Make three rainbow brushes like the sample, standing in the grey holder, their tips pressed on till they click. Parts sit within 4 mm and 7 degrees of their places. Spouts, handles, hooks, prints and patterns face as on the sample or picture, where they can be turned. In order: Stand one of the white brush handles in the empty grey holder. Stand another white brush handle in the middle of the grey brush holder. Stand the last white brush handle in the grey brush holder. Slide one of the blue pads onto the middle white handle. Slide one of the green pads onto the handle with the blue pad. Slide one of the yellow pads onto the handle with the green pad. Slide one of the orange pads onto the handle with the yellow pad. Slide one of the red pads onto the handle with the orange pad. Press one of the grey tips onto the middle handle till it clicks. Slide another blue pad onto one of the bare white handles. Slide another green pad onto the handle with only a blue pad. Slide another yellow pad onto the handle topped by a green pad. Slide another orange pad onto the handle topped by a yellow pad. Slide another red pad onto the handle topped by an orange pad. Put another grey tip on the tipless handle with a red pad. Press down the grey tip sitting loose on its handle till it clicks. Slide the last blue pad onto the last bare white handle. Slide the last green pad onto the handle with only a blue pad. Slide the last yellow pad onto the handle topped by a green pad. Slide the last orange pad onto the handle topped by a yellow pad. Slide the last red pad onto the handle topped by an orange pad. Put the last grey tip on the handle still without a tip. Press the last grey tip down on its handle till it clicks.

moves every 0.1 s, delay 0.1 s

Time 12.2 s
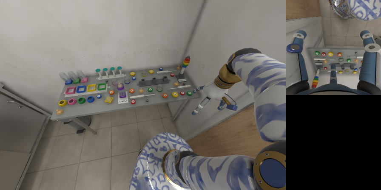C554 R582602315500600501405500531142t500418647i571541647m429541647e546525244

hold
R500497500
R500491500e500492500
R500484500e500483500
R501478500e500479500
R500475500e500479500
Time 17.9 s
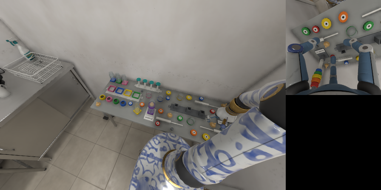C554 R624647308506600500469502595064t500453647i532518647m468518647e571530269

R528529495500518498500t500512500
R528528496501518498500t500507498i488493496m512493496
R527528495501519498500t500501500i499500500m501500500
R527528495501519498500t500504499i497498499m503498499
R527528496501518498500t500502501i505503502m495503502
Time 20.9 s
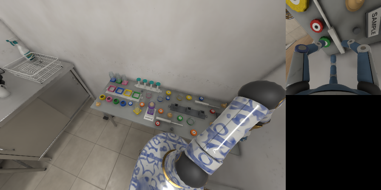C554 R660675292507599488596496526049t500467647i528516646m472516646e597557296

hold
hold
R500508499499501500500
R499517499
R499523500500501500500
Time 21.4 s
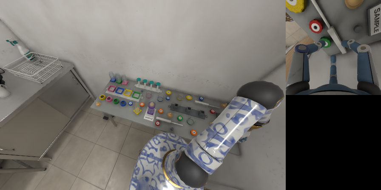C554 R661677292507599487597496523049t500467647i528516646m472516646e597558297

R500523499t500503500i498499500m502499500
R500520499t500505500i496498500m504498500
R500515500t500505500
R499508500t500505500i496498500m504498500
Rt500505500i496498500m504498500
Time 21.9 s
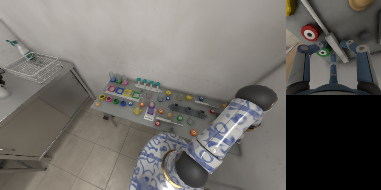C554 R661687292507599487597496522042t500472647i525515646m475515646e602565298

Rt500505500i496498500m504498500
Rt500505500i496497500m504498500
Rt500505500i496497500m504497500
Rt500505500i496497500m504497500
Rt500501500i501500500m504497500
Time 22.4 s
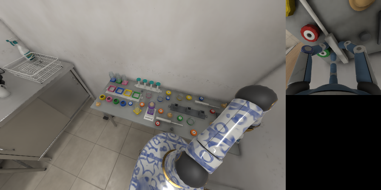C554 R660688292507599487597496522028t500479647i520512647m480511647e602565298

Ri501500500m504498500
Rm505498500
Rm505498500
Rm505497500
Rm506497499
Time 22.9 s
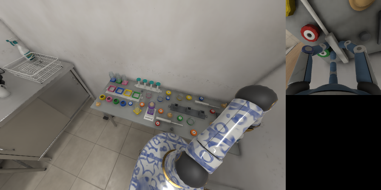C554 R660688292507599487597496522026t500480647i522512647m484508647e602565298

Rm506497499
Rm507497499
hold
Rm507497499
Rm508497499
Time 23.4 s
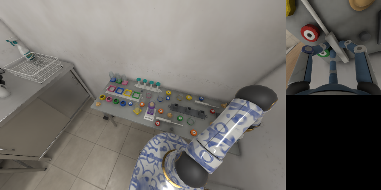C554 R660688292507599487597496522023t500480647i523512647m488505648e602565298

Rt500501499i497500499m506498498
Rt500505498i493497497m507498495
Rt500506498i490495496m509497494
Rt500505498
hold
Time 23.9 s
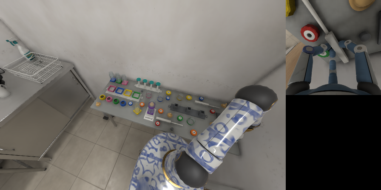C554 R660688292507599487597496522017t500484645i523511647m491502646e602565298

Ri491497497m507499497
Rt500495501i495500498m499504499
Rt500486502i502504500m487511501
Rt500483502i506505500m481515501
Rt500487501i507505500m481514500
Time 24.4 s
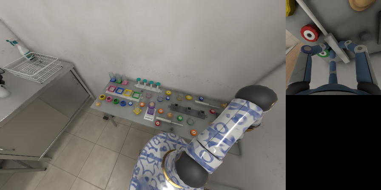C554 R660688292507599487597496522028t500477646i523513646m485507646e602565298

Ri505503500m489507500
hold
hold
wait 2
R500496500
R500483500
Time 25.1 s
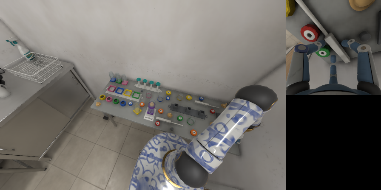C554 R660688292507599487597496522050t500467647i529517647m471517647e602565298

R500472501
R499470502
R499475502
R500486502
hold
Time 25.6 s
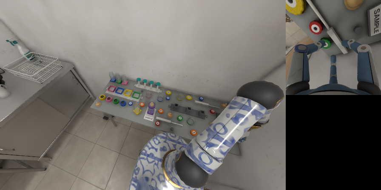C554 R660675292507599487597496522050t500467647i529517647m471517647e597558296

R500500500
hold
R500502500500499500500
R501510499500497500500
R501518498500495500500
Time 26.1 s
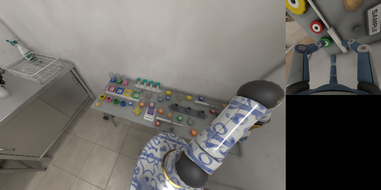C554 R660675293507599487597496523050t500467647i529517647m471517647e597557296

R500523499500496500500
R500524499500497500500t500504500i497498500m503498500
R500520500t500505500i496498500m504497500
R500514500t500505500i496498500m504497500
R499507500t500505500i496498500m504498500
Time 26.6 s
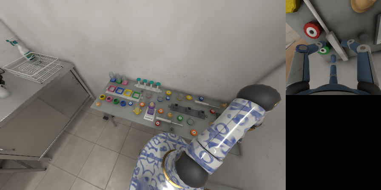C554 R660686292508599487596496529045t500470647i527515647m473515647e601564297

Rt500505500i496498500m505498500
Rt500505500i496498500m505498500
R501499500t500505500i496498500m504498500
Rt500505500i496497500m504497500
Rt500505500i496497500m504497500
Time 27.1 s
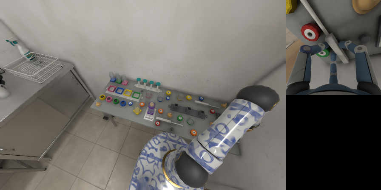C554 R660688292508599487596496529031t500478647i522513647m479512647e602565298

Rt500503500i500499500m504497500
Rt500499500m505498500
Rm505498500
Ri499500499m506497499
Rm506497499
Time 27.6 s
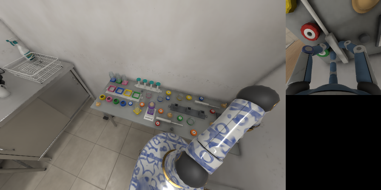C554 R661688292508599487596496529026t500480647i522512647m484509647e602565298

Rm506497499
Ri499500500m506498500
Rm506498499
Rm507497499
Rm508497499
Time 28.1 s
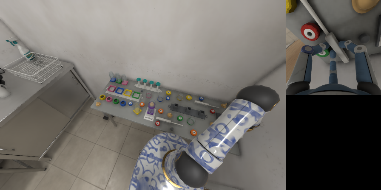C554 R661688292508599487596496529024t500479647i523512647m488506648e602565298

Rm508497499
Rt500504498i495498498m506498496
Rt500507497i490496496m509496493
Rm509497494
Ri490496497
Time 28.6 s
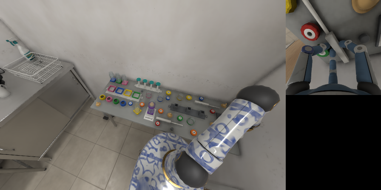C554 R661688292508599487596496529019t500482645i523512647m491502647e602565298

Rt500501500
hold
R500494500501500500500
R500486500501501501500
R499483501504504502500
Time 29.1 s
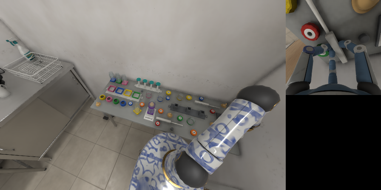C554 R661687292508599488596496529016t500485645i523511647m492501646e602564297

R498484503508507504500
R497486504510509506500
R495486507512510507500
R493486511513511507500e504490482
R491486513513512507500
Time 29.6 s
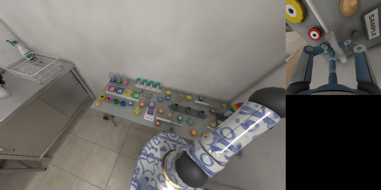C554 R659678295499600502599501516016t500485645i523511647m492501646e603557288

R490486514513512506500
R489487515513511506500
R489487516513511507500
R489487516514511507500
R489487516514511507500
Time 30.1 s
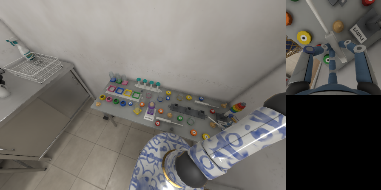C554 R653671303490596527599511496016t500485645i523511647m492500646e604552280

R488488516514511508500
R488488517513510508500
R488488517514510507500m508500497
R488489516514510507500
R488489516514510508500
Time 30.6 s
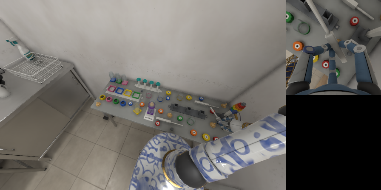C554 R647664313486584552594527481016t500485645i523511647m492501646e604549272

R488489517514509508500
R488489517514510507500
R489490516514510507500
R489491516513510508500
R488492517513510508500
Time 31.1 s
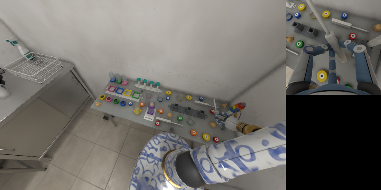C554 R640658323488566574585545473016t500485645i523511647m492501646e605548266

R488493517513510507500
R488493516513511507500
R489494516513511508500
R489495515514510508500
R490496513513511507500
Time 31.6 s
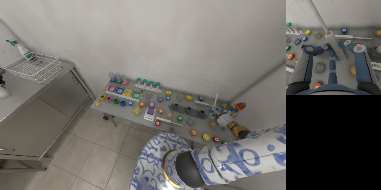C554 R634653333496545589571564471016t500485645i523511647m492501646e608551264

R492497511513511507500
R492498510513510507500
R494499508513510508500
R496500506513511508500
R497501503511510506500
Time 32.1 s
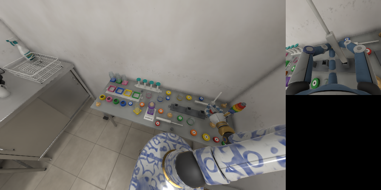C554 R630651339509525597558578475016t500485645i523511647m492501646e615558263

R498501501508507504500
R498501501505504503500
R499500500503502501500
R500500500
hold
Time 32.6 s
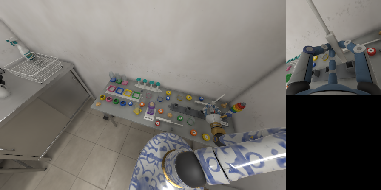C554 R630651340521510597547586481016t500485645i523511647m492501646e621566263

hold
R500502500499501499500
R500507499499504498500
R499511499498506497500
R499511499498506496500
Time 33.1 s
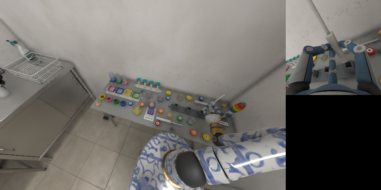C554 R630653340524510597548585479016t500485645i523511647m492501646e621567264

R499508499499504497500i491497497
hold
R500500500499500500500
hold
hold
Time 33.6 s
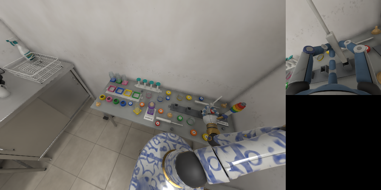C554 R630656339530512595550583474016t500485645i523511647m492501646e623570266

R500503499
R500507499500501500500
R500509500
R499509503500501500500
R500511503
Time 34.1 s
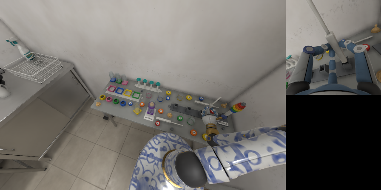C554 R630659339530512595550583474016t500485645i523511647m492501646e624573267

R500514500
R500517499
R499519499
R500517499
R500513499
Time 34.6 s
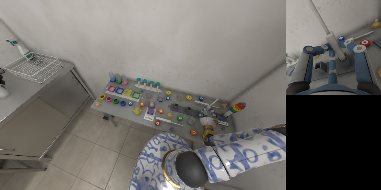C554 R630667340531512594550583473016t500485645i523511647m492501646e627582269

R500507500
hold
hold
hold
R500500500i496499499m504500499
Ri501500500m499500500
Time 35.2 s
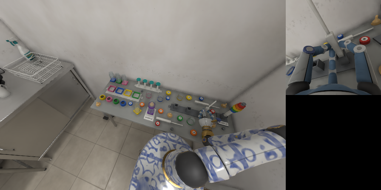C554 R630671340531512594550583473016t500485645i523511647m492501646e628585269

Rt500499500m499501500
Rt500498500i501501500m499501500
Rt500497500i501501500m498502500
Rt500496500i503502500m497502500
Rt500489501i506505499m487510499
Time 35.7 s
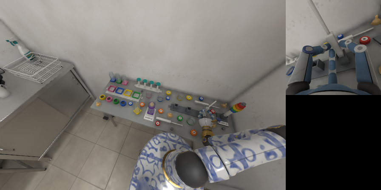C554 R630671340531512594549583473020t500484645i525512647m490501646e628585269

Rt500487501i507506499m484513500
Rt500490501i504504499
Rt500495501i501501500m492507501
Ri498499500
Ri496498500
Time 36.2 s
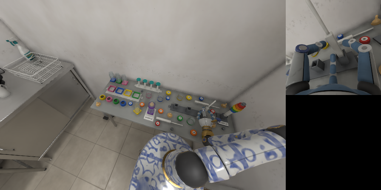C554 R630671340531512594550583473047t500470646i531517646m474514646e628585269

hold
Rt500499500i499500500m499501500
R498498495t500498500i501501500m498502500
R495494487499500501500
R496491486496501503500m499501500
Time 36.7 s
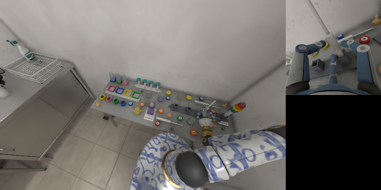C554 R630671339531512594550583473046t500469646i527516646m473515647e628585269

R498490493493502506500
R500486503490501509500
R502477510489500511500
R505468519490499512500
R508461527492497511500
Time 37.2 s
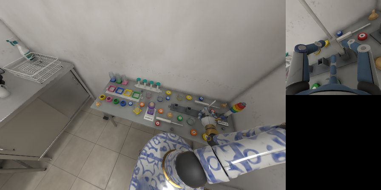C554 R629663337530529591538584461050t500467646i529517646m471516647e620566267

R509458532494495510500
R510457534496494509500
R511458535496494509500
R510461535495495509500e485486492
R509468531493497510500e490492494
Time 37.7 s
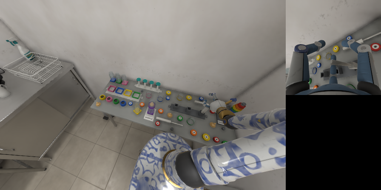C554 R633642354515543589526585454050t500467646i529517646m471516647e601545265

R508477523491500510500
R506487515488503509500
R504497508486505509500
R503506502485506508500
R501512497484507507500
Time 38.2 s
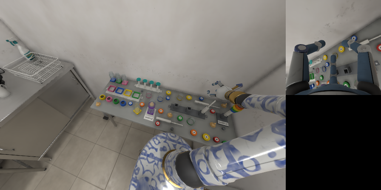C554 R637632365507561579511578438050t500467646i529517646m471516647e596541267

R501515495483508506500
R503515496482508506500
R506516498482508506500
R510516500482508505500
R515517503482508504500
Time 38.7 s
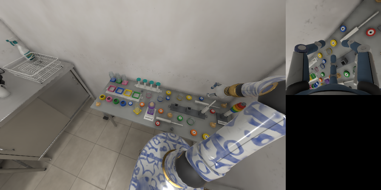C554 R639640363507583556492556418050t500467646i529517646m471516647e587541282

R521518507482508504500
R522525509482507504500
R519535509483506506500
R513543507484506508500
R509548505485506509500
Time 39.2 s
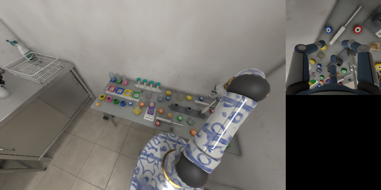C554 R649653366503597525477525406050t500467646i529517646m471516647e590559303

R505545503487505508500
R503537501490503506500
R501523501495502504500
R500509501
hold
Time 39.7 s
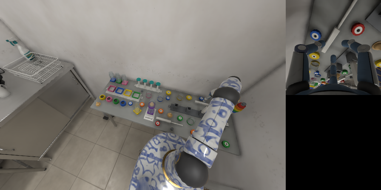C554 R651674367491600503468500405050t500467646i529517646m471516647e599586314

R500499500500500500500
hold
hold
hold
hold
R501508500
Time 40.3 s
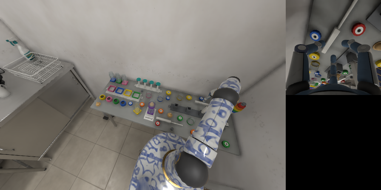C554 R651674367490599503468500405050t500467646i529517646m471516647e599587314

R502517500
R502523500
R502524500t500502500i498499500m503498500
R501520499t500505500i496498500m505497500
R500514500
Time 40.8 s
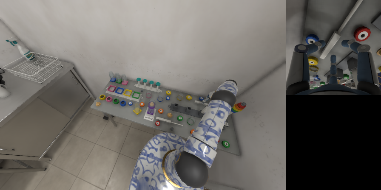C554 R652683367490599503468500405049t500468646i529517646m472516647e601593315

R499508500t500505500i496498500m505497500
Rt500505500i496498500m505497500
Rt500505500i496498500m505497500
Rt500505500i496497500m505497500
R500500500500501500500t500505500i496497500m505497500
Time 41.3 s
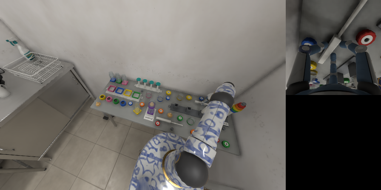C554 R652687367490599503468500405034t500476646i523513646m479512647e601595315

Rt500500501i496497500m501499500
Rt500499500i496497500
Ri495497500
Ri495497500
R500499500i495497499
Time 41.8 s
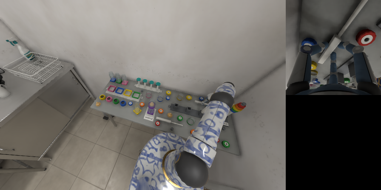C554 R652687367490599503467500406028t500476647i518511647m481511647e601595315

Ri495496499
Rt500505498i496497498m505497498
Rt500508497i494496496m509495496
Ri495496497m508496497
R500498500m504497498
